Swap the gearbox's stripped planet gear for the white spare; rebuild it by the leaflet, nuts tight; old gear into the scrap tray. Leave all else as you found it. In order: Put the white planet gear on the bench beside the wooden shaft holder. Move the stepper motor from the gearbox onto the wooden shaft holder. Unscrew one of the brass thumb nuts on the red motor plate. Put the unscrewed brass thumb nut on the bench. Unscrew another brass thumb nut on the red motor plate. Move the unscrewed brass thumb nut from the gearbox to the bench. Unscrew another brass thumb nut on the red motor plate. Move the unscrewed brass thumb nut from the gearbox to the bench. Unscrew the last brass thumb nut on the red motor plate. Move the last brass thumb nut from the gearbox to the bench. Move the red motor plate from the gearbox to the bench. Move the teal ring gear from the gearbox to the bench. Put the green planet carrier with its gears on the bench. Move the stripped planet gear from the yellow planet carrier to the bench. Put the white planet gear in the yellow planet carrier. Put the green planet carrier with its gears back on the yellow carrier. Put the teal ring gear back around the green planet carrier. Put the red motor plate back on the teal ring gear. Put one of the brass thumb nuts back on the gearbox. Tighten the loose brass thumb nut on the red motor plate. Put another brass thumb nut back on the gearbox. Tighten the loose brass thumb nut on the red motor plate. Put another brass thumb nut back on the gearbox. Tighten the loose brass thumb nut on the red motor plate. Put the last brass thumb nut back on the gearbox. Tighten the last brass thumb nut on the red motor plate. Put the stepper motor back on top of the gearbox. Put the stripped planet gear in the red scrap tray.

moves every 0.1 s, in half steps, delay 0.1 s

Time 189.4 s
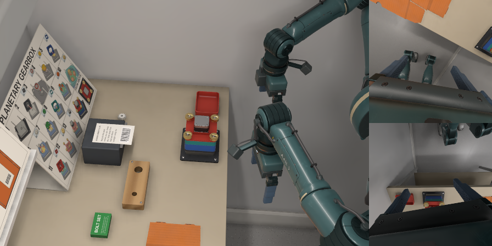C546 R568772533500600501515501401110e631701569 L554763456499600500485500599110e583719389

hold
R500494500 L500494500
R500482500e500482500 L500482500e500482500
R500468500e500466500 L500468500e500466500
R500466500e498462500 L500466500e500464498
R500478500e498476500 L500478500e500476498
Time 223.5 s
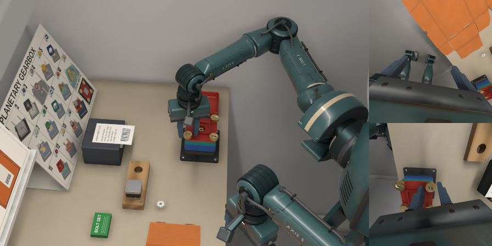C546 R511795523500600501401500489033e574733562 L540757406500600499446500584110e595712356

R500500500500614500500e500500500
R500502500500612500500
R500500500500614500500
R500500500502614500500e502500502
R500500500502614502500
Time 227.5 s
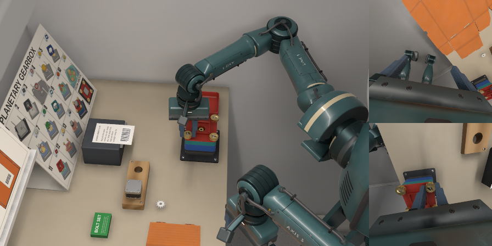C546 R511794523500600501401500486023e574733562 L540757406500600499445500584110e595712356

R500500500500386498500
R500500500500386498500e498506500
R500500500500386498500
R500500500500386498500
R500500500500386498500
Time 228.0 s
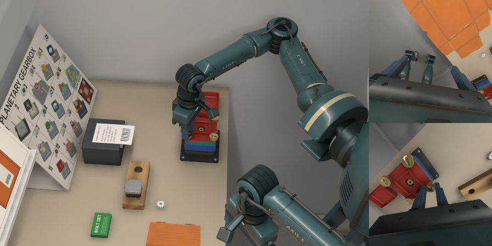C546 R511794523500600501464501407023e574733562 L540757406500600499445500584110e595712356

R500500500500394498500e498506500
R500500500500434500500
R500500500500476500500
hold
hold
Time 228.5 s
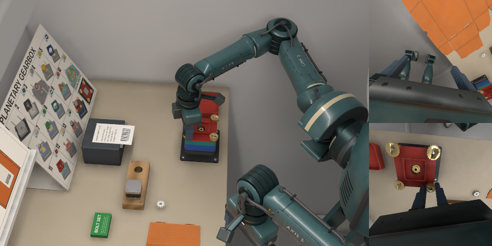C546 R511794523500600501524501403023e574734562 L540757406500600499445500584110e595712356

R500500500500500500510
hold
hold
hold
R500500500500508500500
R500500500500546500500
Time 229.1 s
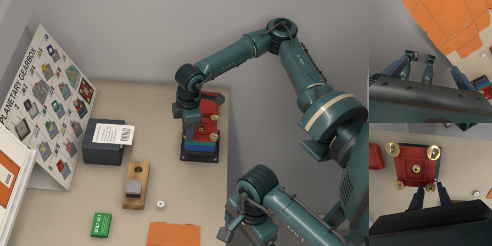C546 R511794523500600501524501403033e574734562 L540757406500600499445500584110e595712356

R500500500500588500500
R500500500500610500500e500500500
R500500500500614500500
R500502500500614500500
R500500500500614500500e500500500
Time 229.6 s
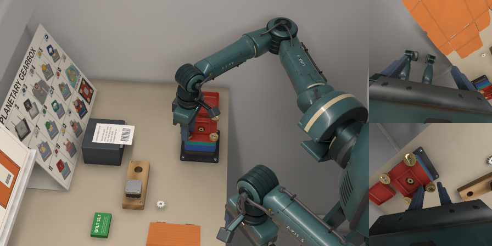C546 R511794523500600501451501413033e574733562 L540757406500600499445500584110e595712356

R500500500502614500500
R500500500502614502500
R500500500500614502500e504500502
R500500500500612502500
R500500500500612500500
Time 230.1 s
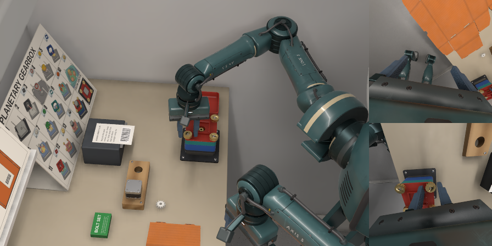C546 R511794523500600501400500500033e574733562 L540757406500600499445500584110e595712356

R500500500500614500500
R500500500500616500500e500500500
R500500500500614500500
R500500500500612502500
R502500500500614502500e502500500
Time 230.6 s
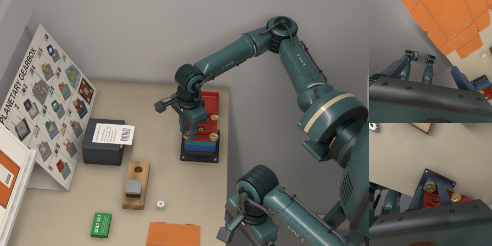C546 R511795523501600501451499587033e574732562 L540757406500600499445500584110e595712356

R502500500500614500500
R500500500500614500500
R500500500502612500500
R500500500502612500500e498502500
R500502500500614500500
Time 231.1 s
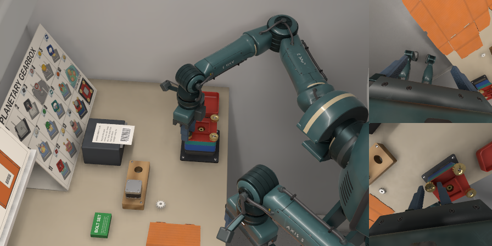C546 R511795523500600501552499586033e574731562 L540757406500600499445500584110e595712356

R498500500500614502500
R500500500500614500500
R500500500500614500500e500502500
R500500500500614500500
R500500500500606500480
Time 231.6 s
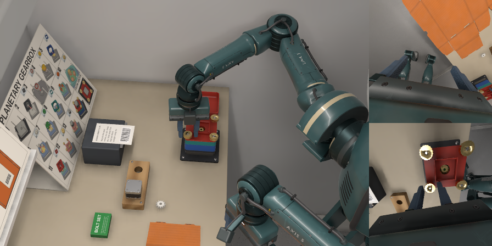C546 R511795523500600501600500497033e574731562 L540757406500600499445500584110e595712356

R500500500500566500500
R500500500500524500500
R500500500500504500500
R500500500500492500500
R500500500500452500500
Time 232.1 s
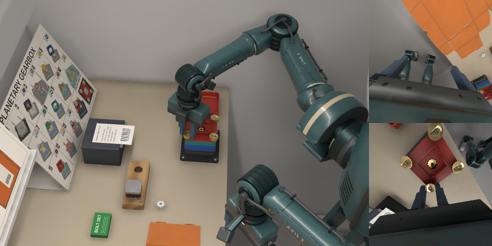C546 R511795523500600501586500449023e574730562 L540757406500600499445500584110e595712356

R500500500500410500500e500510502
R500500500500390500500
R502500500500388500500
R502500500500386500500
R502500500500386500500
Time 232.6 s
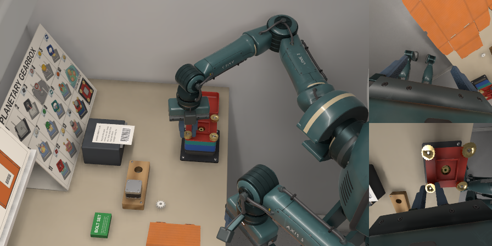C546 R511795523500600501598500522023e574731562 L540757406500600499445500584110e595712356

R502500500500386498500e498506500
R502500500500386498500
R502500500500386498500
R502500500500386498500
R502500502500386498500e498508500
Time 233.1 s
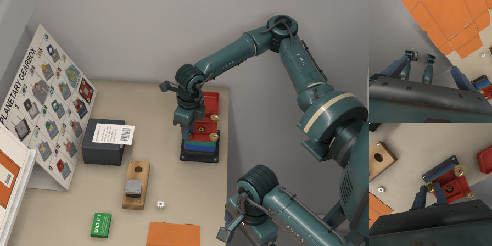C546 R511795523500600501529499596023e574731562 L540757406500600499445500584110e595712356

R502500502500386498500
R502500502500386498500
R502500502500386498500
R502500502500386498500e502506502
R502500502500388498500
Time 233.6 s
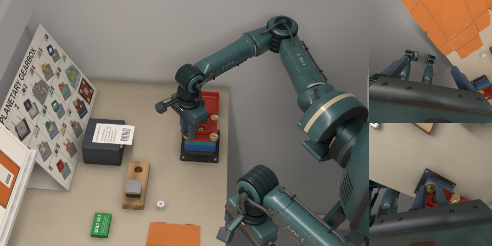C546 R511795523500600501431499572023e574732562 L540757406500600499445500584110e595712356

R500500502500388498500
R500500502500386498500
R500500502500386498500
R500500502500386498500e498506500
R500500502500386498500
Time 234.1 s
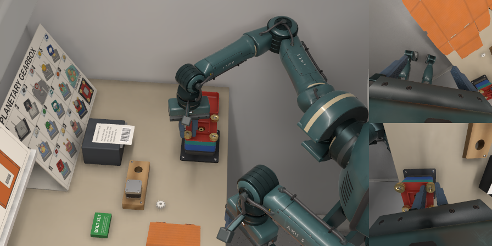C546 R511795523500600501403500475023e574732562 L540757406500600499445500584110e595712356

R500500500502386498500
R500500500502386500500e498504500
R500500500500386500500
R500500500500386498500
R500500500500394498500
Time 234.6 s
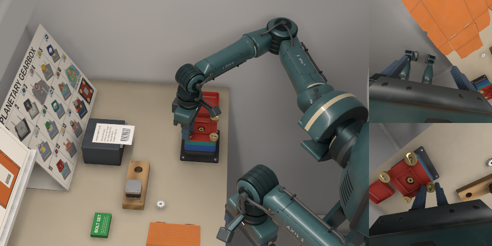C546 R511794523500600501474501403023e574734562 L540757406500600499445500584110e595712356

R500500500500434500500
R500500500500476500500
hold
hold
R500500500500500500510
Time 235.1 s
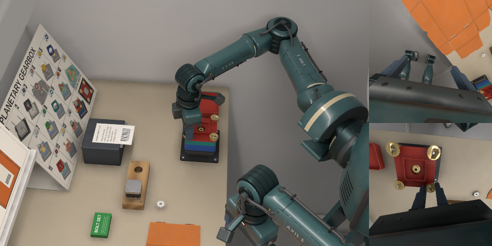C546 R511794523500600501525501403023e574733562 L540757406500600499445500584110e595712356

hold
hold
hold
R500500500500508500500
R500500500500548500500e502506502
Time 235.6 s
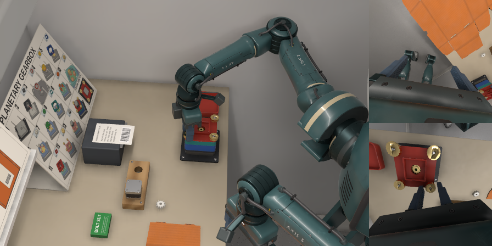C546 R511794523500600501524501403033e574733562 L540757406500600499445500584110e595712356

R500500500500590500500
R500500500500610500500
R500500500500614500500e500500500
R500500500500616502500
R500500500500616500500
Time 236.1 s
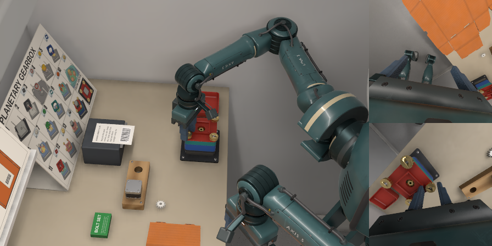C546 R511794523500600501442501419033e574733562 L540757406500600499445500584110e595712356

R500500500500616500500e500500500
R500500500500614500500
R500502500502614500500
R500500500502616500500
R500500500500616502500e504500502
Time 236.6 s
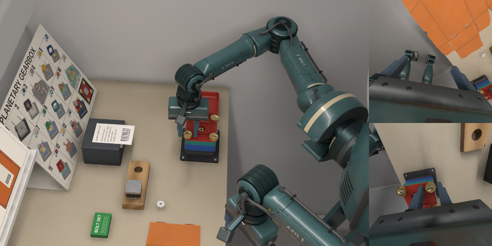C546 R511795523501600502401500513033e574733562 L540757406500600499445500584110e595712356

R500500500500616502500
R500500500500614500500
R500500500500614500500e500500500
R500500500500616500500
R502500500500616500500
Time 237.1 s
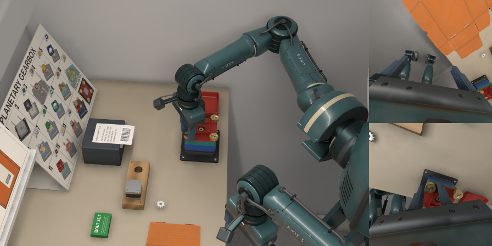C546 R511795523500600501464499593033e574732562 L540757406500600499445500584110e595712356

R500500500502614500500e500496500
R500500500502616502500
R500500500500616502500e500504500
R500500500500616500500
R498500500500616500500
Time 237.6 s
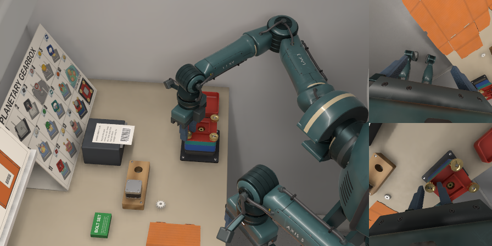C546 R511795523500600501565499576033e574732562 L540757406500600499445500584110e595712356

R500502500500606500480
R500500500500568500500
hold
hold
R500500500500492500500
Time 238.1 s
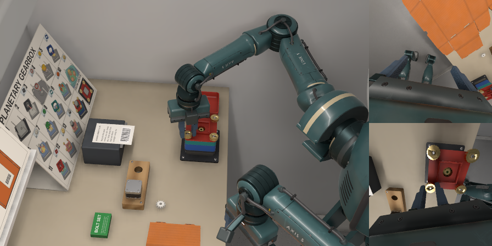C546 R511795523500600501597499524023e574731562 L540757406500600499445500584110e595712356

R500500500500452500500
R500500500500410500500e502508502
R500500500500388500500
R500500500500384500500
R500500500500384500500
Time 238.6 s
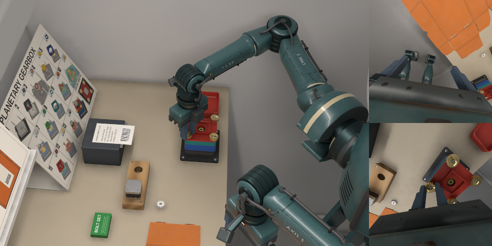C546 R511795523500600501561499579023e574732562 L540757406500600499445500584110e595712356

R500500500500386498500e500508502
R500500502500384498500
R500500502500384500500
R500500502500386500500
R500500500500386498500
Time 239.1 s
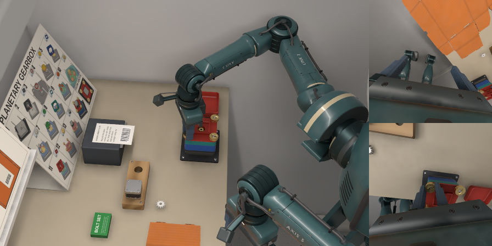C546 R511795523500600501460499592023e574732562 L540757406500600499445500584110e595712356

R500500500500386498500e498504500
R500500502500384498500
R500500502500384498500
R500500502500384498500e498508500
R500500502500386498500
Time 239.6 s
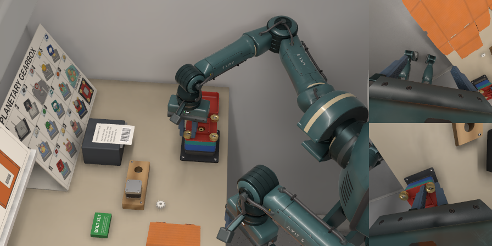C546 R511795523500600501400500509023e574732562 L540757406500600499445500584110e595712356

R500500500500386498500
R500500500500384498500
R500500500500384498500e498506500
R500500500500384498500
R500500500500384498500
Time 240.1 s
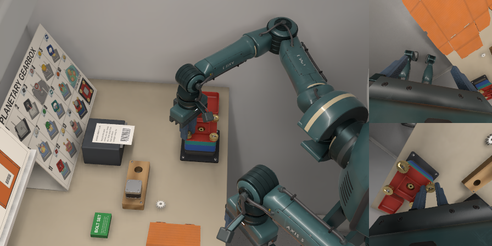C546 R511795523500600501444501417023e574733562 L540757406500600499445500584110e595712356

R500500500500384498500
R500500500500392500500
R500500500500432500500e498508500
hold
R500500500500496500500
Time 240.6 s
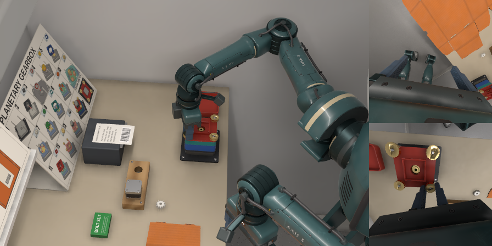C546 R511794523500600501524501403023e574734562 L540757406500600499446500584110e595712356

hold
hold
R500500500500500500510
hold
hold
hold
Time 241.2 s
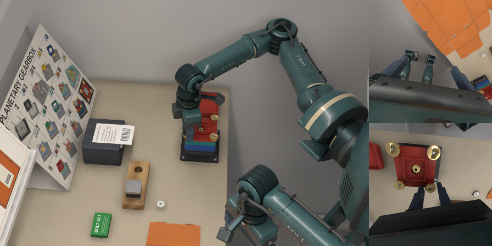C546 R511794523500600501525501403033e574734562 L540757406500600499445500584110e595712356

R500500500500508500500
R500500500500546500500
R500500500500590500500
R500500500500610500500
R500500500500614500500e500500500
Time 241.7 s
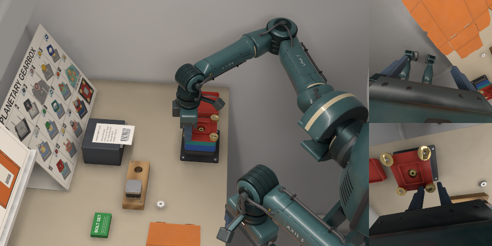C546 R511794523500600501491501400033e574734562 L540757406500600499445500584110e595712356

R500500500500614500500
R500500500500614500500
R500500500502614500500e502500502
R500500500502614500500
R500502500500612502500
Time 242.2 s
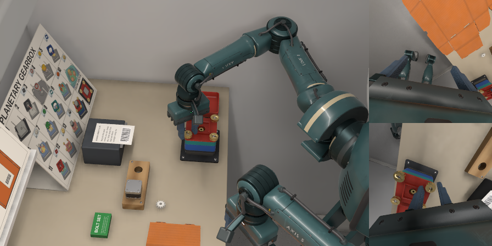C546 R511794523501600501409501459033e574733562 L540757406500600499445500584110e595712356

R500500500500614502500
R502500500500614500500e500502500
R500500500500614500500
R500500500500614502500
R500500500500614500500
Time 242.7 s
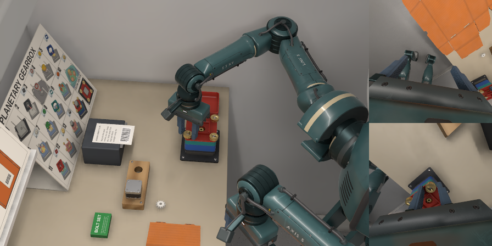C546 R511795523500600501419500559033e574733562 L540757406500600499445500584110e595712356

R500500500500612500500e500500500
R500500500502614500500
R500500500502614500500
R500500500500614500500e500500500
R500500500500614502500
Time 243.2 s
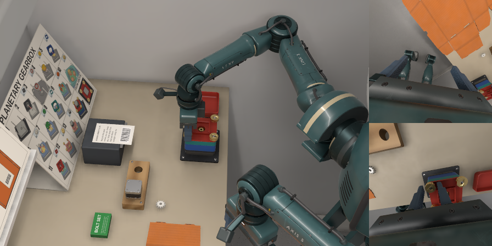C546 R511795523501600501512499599033e574731562 L540757406500600499445500584110e595712356

R500500500500614502500
R500500500500614500500e500498500
R500500500500612500500
R500500500500612500500
R500500500500614500500e496502498
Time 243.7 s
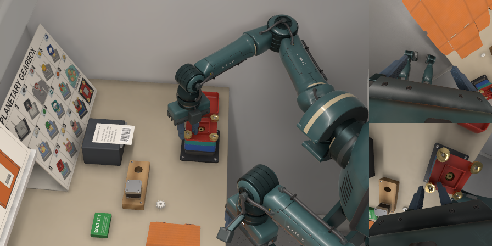C546 R511795523500600501592500539033e574731562 L540757406500600499445500584110e595712356

R498500500500616500500
R498500500500606500480
R500502500502566500500
R500500500500524500500
hold
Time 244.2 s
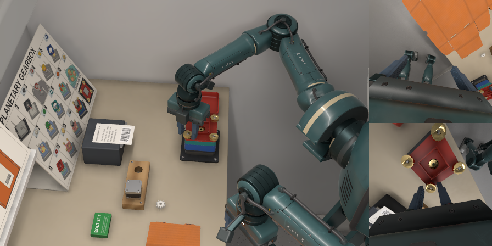C546 R511795523500600501587500450033e574730562 L540757406500600499445500584110e595712356

R500500500500500500500
hold
R500500500
hold
R500500500500492500500
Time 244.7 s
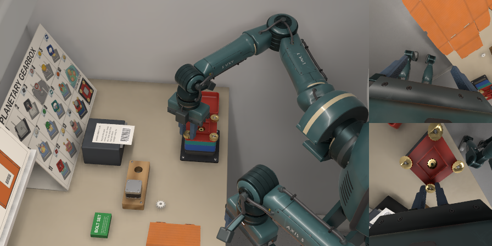C546 R511795523500600501586500449023e574730562 L540757406500600499445500584110e595712356

R500500500500450500500
R500500500500406500500e502506502
R500498500500386500500
R500498500500382500500
R500498500500380500500e502506502
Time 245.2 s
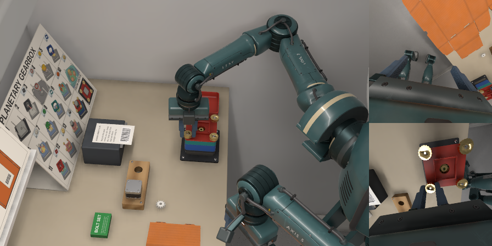C546 R511795523500600501599500514023e574731562 L540757406500600499445500584110e595712356

R500498500500382500500
R500498500500382500500
R500498500500380498500
R500496500500380498500e498504500
R500496500500382500500
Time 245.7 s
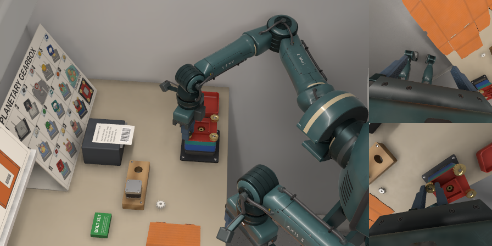C546 R511795523500600501531499595023e574731562 L540757406500600499445500584110e595712356

R500496500500382500500
R500496500500380500500e502506502
R500496500500380500500
R500496500500380498500
R500494500500382498500
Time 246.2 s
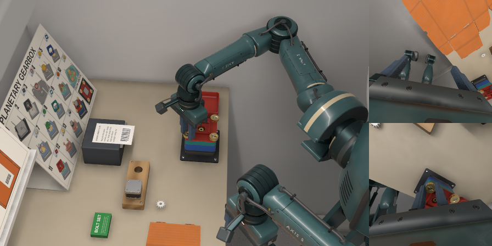C546 R511795523500600501429499570023e574732562 L540757406500600499445500584110e595712356

R500494500500382500500e500504500
R500494500500382500500
R500494500500380498500
R500494500500380498500e498504500
R500494500500382498500
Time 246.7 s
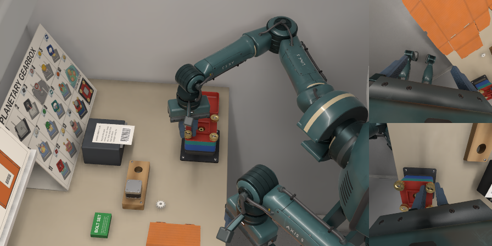C546 R511795523500600501405501468023e574732562 L540757406500600499445500584110e595712356

R500494500500382498500
R502498500500388498500e498508500
R500500500500430500500
R500500500500474500500
hold
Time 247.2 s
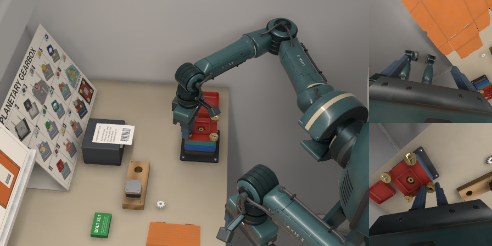C546 R511794523500600501462501407023e574734562 L540757406500600499445500584110e595712356

hold
R496486500500514500500
R490472500500534500500
R478478501500568500500
R468498500500596500500
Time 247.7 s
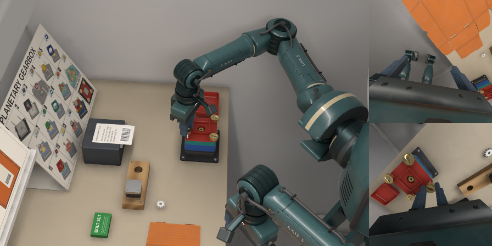C546 R509790523500600501447501415023e573734562 L540757406500600499445500584110e595712356

R464520502500610500500
R464536502500614502500
R468546502500616502500e471512489
R470552501502616502500e476512491
R472554501502614502500e473512489
